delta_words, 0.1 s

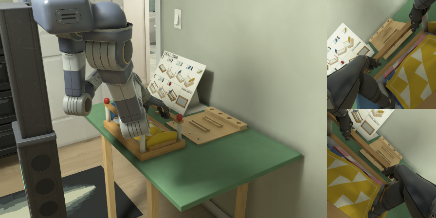R -47 648 1386, 3 100 2, 75 -3 66, 96, tips 15 -12 123, 21 106 124, 4 106 125, -12 107 122, -27 101 104. L -148 647 1551, 3 100 2, -93 4 -35, 96, tips 15 12 123, 21 -104 125, 4 -106 126, -12 -106 122, -28 -105 102. Base. Camera 783, 0 40 92, 100 0 0

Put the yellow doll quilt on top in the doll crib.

R right 2 down 3 away 1 tipaway 1 tipright 1 close 14t500511501i500489501m500488500r500488500l500489505 L right 0 close 21t499483502i500511501m500511500r500511500l501509505 B500500500
